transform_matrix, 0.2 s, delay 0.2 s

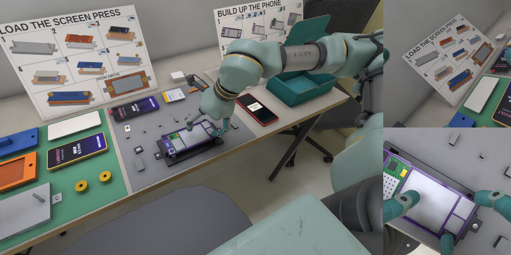R 412 -238 864, 29 16 -94, 3 -99 -16, 72, tips 0 -45 147, 39 23 147, -36 21 146. L 502 278 1047, 75 -66 -6, -66 -75 -1, 142, tips 0 82 147, 71 -41 147, -71 -41 147. Base. Head -27 49. Camera 91 -34 1284, 58 -30 -75, -45 -89 0
right matrix: 0.958 0.026 0.287 0.412 -0.022 -0.986 0.165 -0.238 0.287 -0.164 -0.944 0.864; gripper: 0.072; thumb: 0.000 -0.045 0.147; index: 0.039 0.023 0.147; middle: -0.036 0.021 0.146
left matrix: 0.039 -0.662 0.748 0.502 -0.046 -0.749 -0.661 0.278 0.998 -0.008 -0.059 1.047; gripper: 0.142; thumb: 0.000 0.082 0.147; index: 0.071 -0.041 0.147; middle: -0.071 -0.041 0.147
base: 0.000 0.000 0.000
head: -0.471 0.855

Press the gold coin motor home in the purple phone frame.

right matrix: 0.957 0.049 0.287 0.414 0.000 -0.986 0.166 -0.231 0.292 -0.159 -0.943 0.874; gripper: 0.050; thumb: 0.000 -0.033 0.135; index: 0.028 0.016 0.133; middle: -0.027 0.016 0.133
left matrix: 0.039 -0.663 0.748 0.503 -0.046 -0.749 -0.661 0.277 0.998 -0.009 -0.060 1.046
